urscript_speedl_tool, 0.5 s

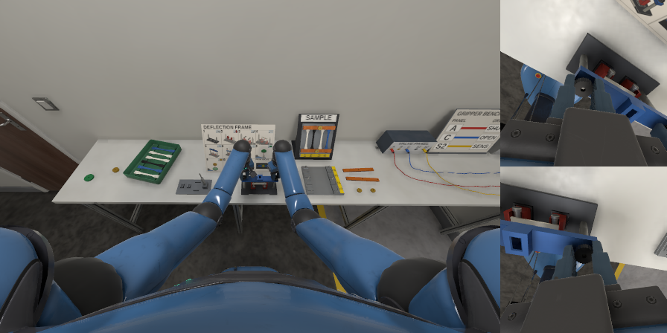R 137 764 488, 0 100 0, 93 0 38, 25. L -33 764 488, 0 100 0, 93 0 38, 25. Base. Head 0 54. Camera 896, 0 81 59, 100 0 0

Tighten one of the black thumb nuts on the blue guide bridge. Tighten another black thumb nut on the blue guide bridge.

speedl(in_tool([-0.001, 0.000, 0.000, 0.00, 0.00, 1.99]), a=5) # right
rq_move(254) # right
speedl(in_tool([0.001, 0.000, 0.000, 0.00, 0.00, 1.99]), a=5) # left
rq_move(254) # left
set_base([0.000, 0.000, 0.000])
set_head([0.00, 0.00])
